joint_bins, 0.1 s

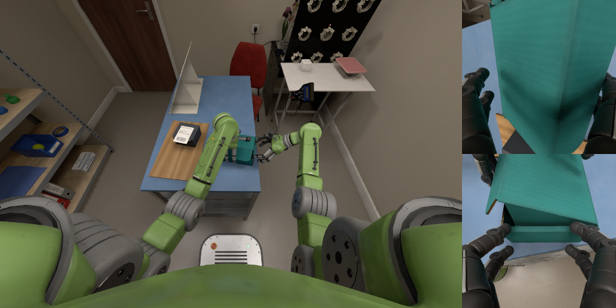R joints 16 -8 71 28 84 -115 35, 548 -142 911, 14 70 -70, 98 -19 1, 80, tips 18 -45 146, 18 50 146, -18 48 146, -18 -47 147. L joints -24 -4 56 60 35 -110 48, 569 -13 931, 35 -14 -93, -92 16 -37, 126, tips 18 85 141, 18 -76 145, -18 -76 145, -18 86 140. Torso joints 740. Base. Head 0 57. Camera 101 -1 1573, 54 0 -84, 0 -100 0

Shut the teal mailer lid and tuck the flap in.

128 128 128 128 128 128 128 157 128 128 128 128 127 128 128 128 128 128 128 128 128 131 130 125 130 124 128 254 128 128 128 128 128 128 128 128 128 128 128 128 128 128 128 128 128 128
